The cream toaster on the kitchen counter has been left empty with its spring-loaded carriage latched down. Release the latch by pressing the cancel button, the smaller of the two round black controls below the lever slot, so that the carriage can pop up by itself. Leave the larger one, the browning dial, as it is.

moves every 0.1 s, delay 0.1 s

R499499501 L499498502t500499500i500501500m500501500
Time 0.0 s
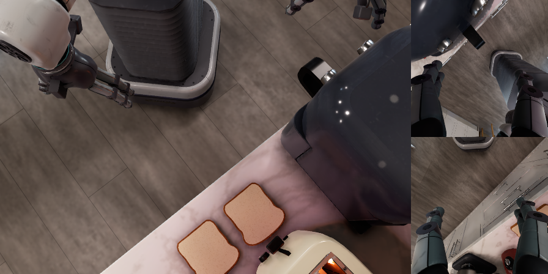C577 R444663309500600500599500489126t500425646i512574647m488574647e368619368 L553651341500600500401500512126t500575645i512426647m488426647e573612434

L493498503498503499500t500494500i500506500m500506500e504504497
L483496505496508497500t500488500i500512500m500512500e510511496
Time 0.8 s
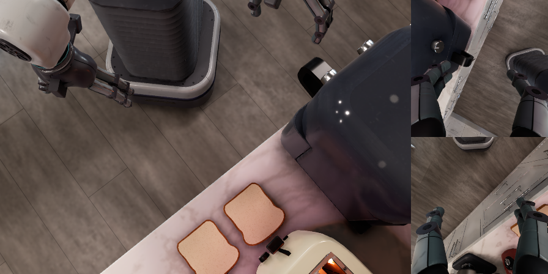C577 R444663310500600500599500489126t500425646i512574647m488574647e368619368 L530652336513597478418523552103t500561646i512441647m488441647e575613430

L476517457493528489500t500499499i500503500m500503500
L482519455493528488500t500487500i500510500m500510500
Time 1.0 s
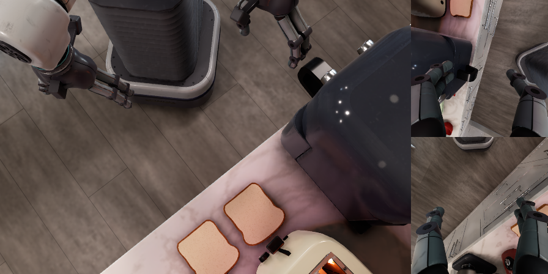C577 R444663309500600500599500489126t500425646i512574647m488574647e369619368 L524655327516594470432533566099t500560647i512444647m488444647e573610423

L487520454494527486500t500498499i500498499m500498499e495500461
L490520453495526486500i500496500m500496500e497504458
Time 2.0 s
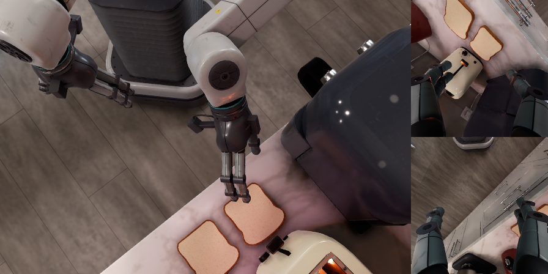C577 R444663309500600500599500489126t500425646i512574647m488574647e368619368 L517680274527578443538545581099t500559646i512442647m488442647e564616381

L498527457502520478500e487528460
L498525462502518479500e486528464
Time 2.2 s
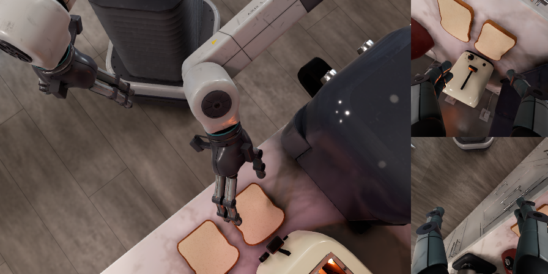C577 R444663309500600500599500489126t500425646i512574647m488574647e368619368 L516685266529575441553539575099t500559646i512442647m488442647e563622372

L497520469501515482500e489528470
L498516477501511486500e491524477
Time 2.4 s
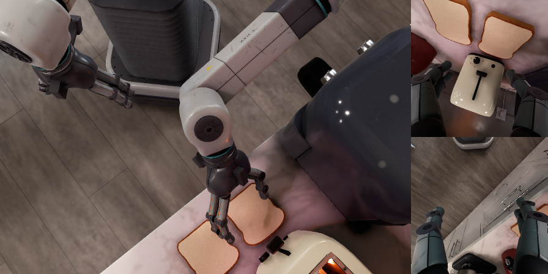C577 R444663309500600500599500489126t500425646i512574647m488574647e368619368 L516692255533571438571525566099t500559646i512442647m488442647e560627365

L499510485501508490500e492516484
L498506491500506493500e494513488
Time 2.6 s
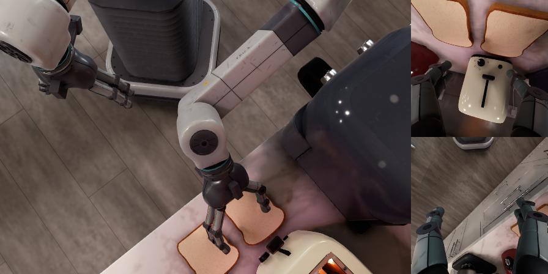C577 R444663309500600500599500489126t500425646i512574647m488574647e368619368 L516695251535569436578517561099t500559646i512442647m488442647e558632360

L498503496500503496500e495508492
Le496504495
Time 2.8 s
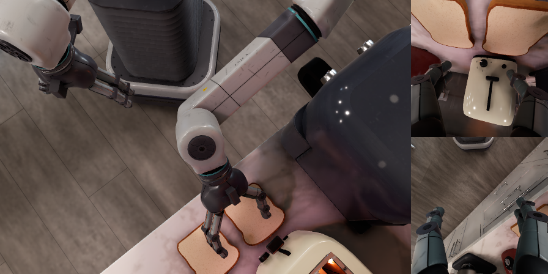C577 R444663309500600500599500489126t500425646i512574647m488574647e368619368 L515697249535567435581513558099t500559646i512442647m488442647e557635358

hold
hold
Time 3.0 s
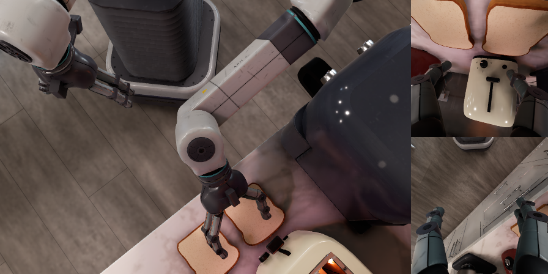C577 R444663309500600500599500489126t500425646i512574647m488574647e368619368 L515697249536567435581513558099t500559646i512442647m488442647e557635357

L499498501
hold
L500499500
L504504497
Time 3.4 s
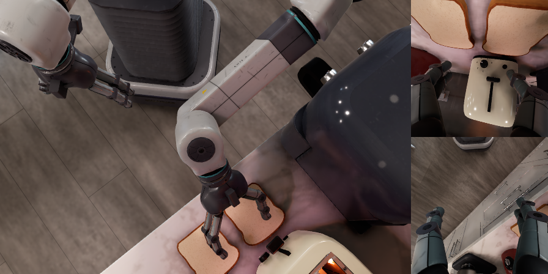C577 R444663309500600500599500489126t500425646i512574647m488574647e368619368 L515697248536567435581513558099t500559646i512442647m488442647e557635357

L507510493
L511515489
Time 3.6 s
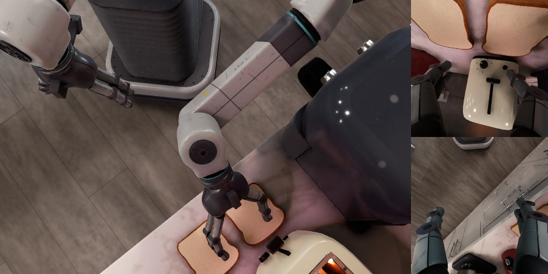C577 R444663309500600500599500489126t500425646i512574647m488574647e368619368 L517699247536567435581513558099t500559646i512442647m488442647e557636357

L513516487499500499500
L513513487
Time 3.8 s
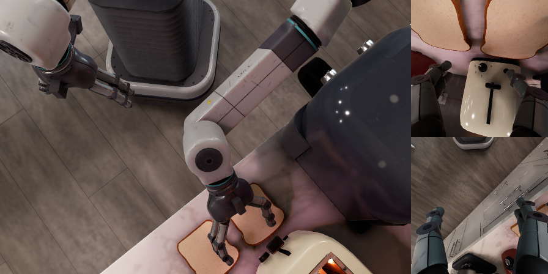C577 R444663309500600500599500489126t500425646i512574647m488574647e368619368 L519703244536567435581513558099t500559646i512442647m488442647e557637356

L511507489
L508501493
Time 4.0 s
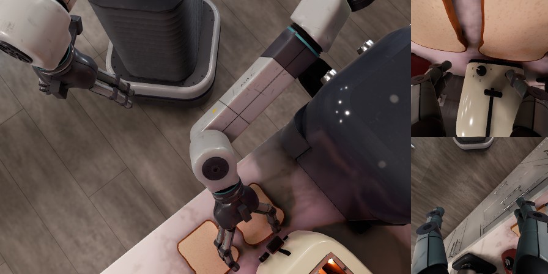C577 R444663309500600500599500489126t500425646i512574647m488574647e368619368 L522705241536567435581513558099t500559646i512442647m488442647e556639355

L506498495
L504498497
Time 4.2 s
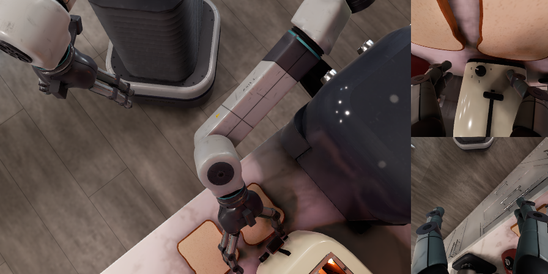C577 R444663309500600500599500489126t500425646i512574647m488574647e368619368 L524706240536567435581513558099t500559646i512442647m488442647e556640355

L503498497
L504498497
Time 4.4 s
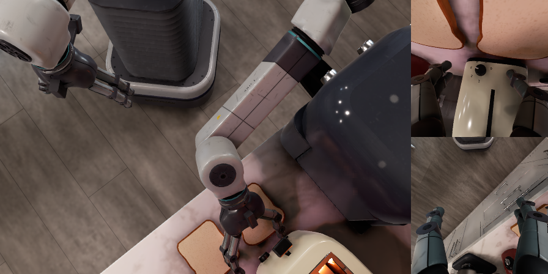C577 R444663309500600500599500489126t500425646i512574647m488574647e368619368 L524706239536567435581513558099t500559645i512442647m488442647e556640354

L504498497
hold
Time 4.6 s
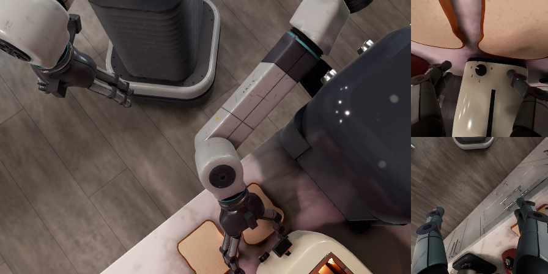C577 R444663310500600500599500489126t500425646i512574647m488574647e368619368 L524706239536567435580513558100t500559645i512442647m488442647e556640354

hold
R500499501 L498497505t500501501i500497500m500497500
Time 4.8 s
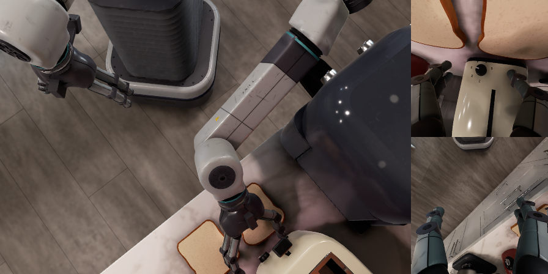C577 R444663309500600500599500489126t500425646i512574647m488574647e368619368 L524706239537567435580513559100t500560645i512442647m488442647e555640354

L492494514t500508500i500492499m500492499
L485487525t500516499i500487500m500487500
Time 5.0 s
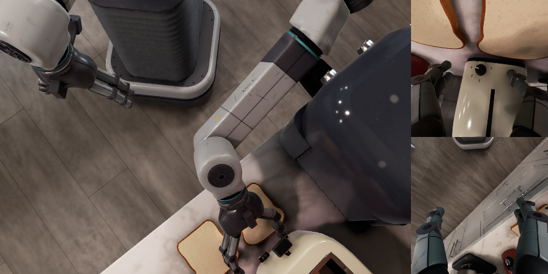C577 R444663309500600500599500489126t500425646i512574647m488574647e368619368 L524706240537567435580513559102t500560646i512441647m488441647e556640354

L481477533t500513500i500489500m500489500e510492511
L482468537t500507500i500491500m500491500
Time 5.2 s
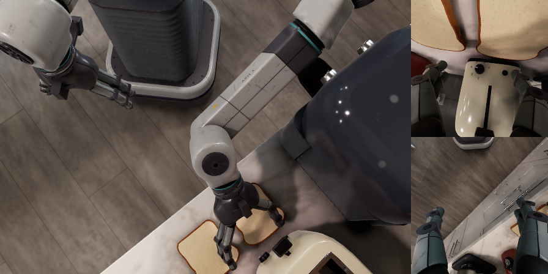C577 R444663309500600500599500489126t500425646i512574647m488574647e369619368 L521703245536567435581513558122t500571645i512432647m488432647e557638356

L486464536t500502500
R499499501 L490463532
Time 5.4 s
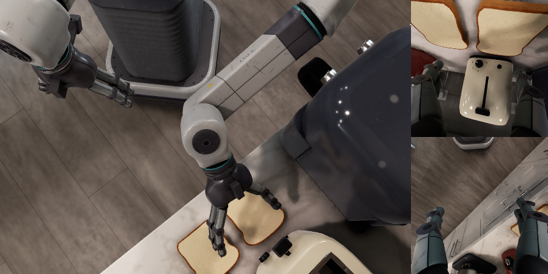C577 R444663310500600500599500489126t500425646i512574647m488574647e368619368 L517695253536566434581513557126t500574645i512427647m488427647e560636360

L493466527
L495472520
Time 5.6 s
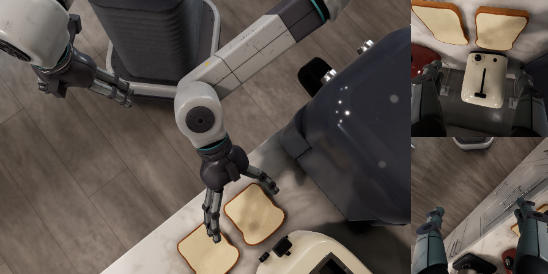C577 R444663309500600500599500489126t500425646i512574647m488574647e368619368 L515688260536566434581513557126t500575645i512426647m488426647e563633363

L497479514
L498488508
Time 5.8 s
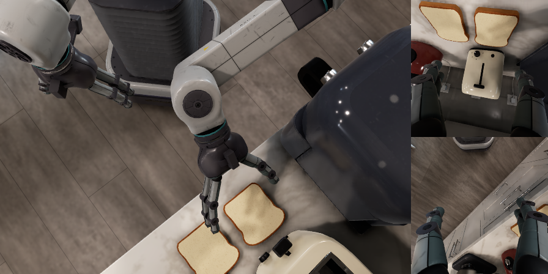C577 R444663309500600500599500489126t500425646i512574647m488574647e368619368 L514683264536566434581513557126t500575645i512426647m488426647e564630366

hold
hold
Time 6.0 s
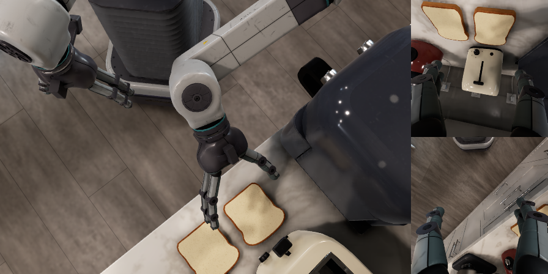C577 R444663309500600500599500489126t500425646i512574647m488574647e368619368 L514681265536566435581513558126t500575645i512426647m488426647e564629367

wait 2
L499498502
L499496503
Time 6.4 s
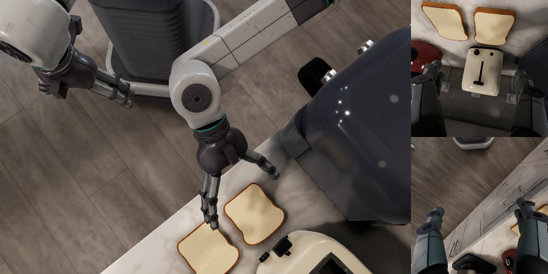C577 R444663309500600500599500489126t500425646i512574647m488574647e368619368 L514681265536567435581513558126t500575645i512426647m488426647e564629367

hold
L498497502
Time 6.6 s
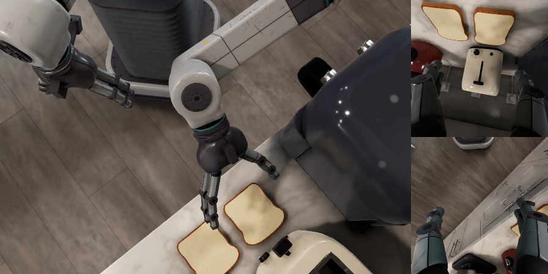C577 R444663309500600500599500489126t500425646i512574647m488574647e368619368 L514681265536566435581513558126t500575645i512426647m488426647e564629368

hold
hold
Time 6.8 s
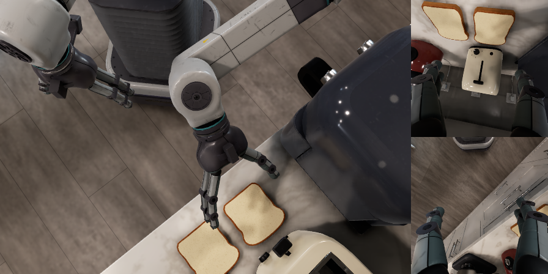C577 R444663309500600500599500489126t500425646i512574647m488574647e368619368 L514680265536566435581513558126t500575645i512426647m488426647e564629368

hold
hold
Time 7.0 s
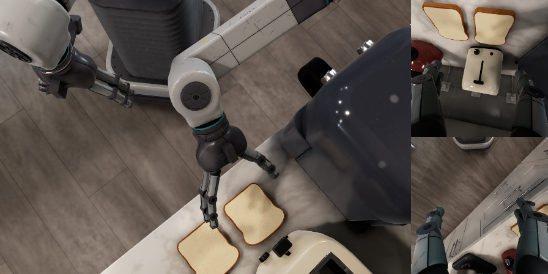C577 R444663309500600500599500489126t500425646i512574647m488574647e368619368 L514680265536567435581513558126t500575645i512426647m488426647e564629368

hold
hold
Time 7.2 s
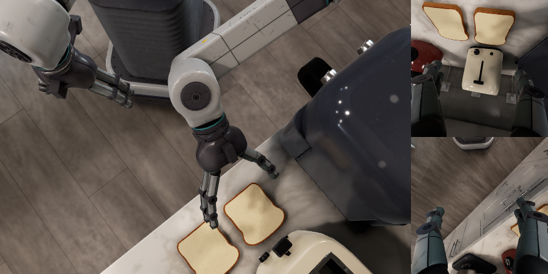C577 R444663309500600500599500489126t500425646i512574647m488574647e368619368 L514681265536567435581513558126t500575645i512426647m488426647e564629368

hold
hold
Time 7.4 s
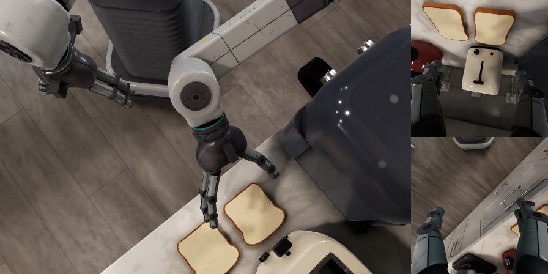C577 R444663309500600500599500489126t500425646i512574647m488574647e368619368 L514680265536567435581513558126t500575645i512426647m488426647e564629368

hold
hold
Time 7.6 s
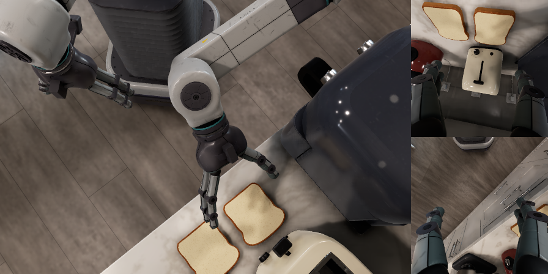C577 R444663309500600500599500489126t500425646i512574647m488574647e368619368 L514681265536567435581513558126t500575645i512426647m488426647e564629368

done
